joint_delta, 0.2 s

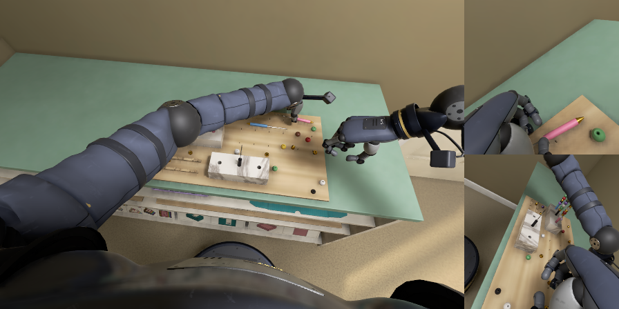R joints 27 60 -25 120 93 -79 -33, 404 -221 161, -6 2 -100, 24 97 0, 10, tips 18 29 106, 18 65 108, 6 44 74, -10 40 66, -22 39 60. L joints 64 -8 -82 46 38 -50 61, 648 -149 30, -3 -19 -98, -99 15 0, 10, tips 17 -29 107, 18 -64 108, 6 -44 75, -10 -40 66, -22 -39 60. Torso joints 715. Base. Head 8 60. Camera 116 10 609, 50 7 -86, 14 -99 0

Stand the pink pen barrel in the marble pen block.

R500500499500499500501499t501499500i501500500m500500500r500500500l500500500 L493498499492495508500501t500500500i500500500m500500500r500500500l500500500 B500500500
